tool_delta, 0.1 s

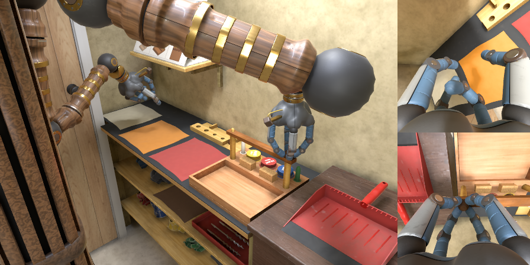R 260 551 909, 0 100 0, 12 0 99, 18, tips 0 -20 178, 19 -1 178, 0 19 178, -19 0 178. L -268 559 1464, 44 76 47, 74 -1 -68, 77, tips 0 67 179, 32 0 179, 0 -30 179, 26 0 114. Base. Camera 1531, -2 46 89, 100 5 0

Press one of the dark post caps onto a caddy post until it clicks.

R500500509500500500485t500520487i470501480m500471480r530500480 L500501500500500500501t500500500i500500500m500499500r500500500 B500500500
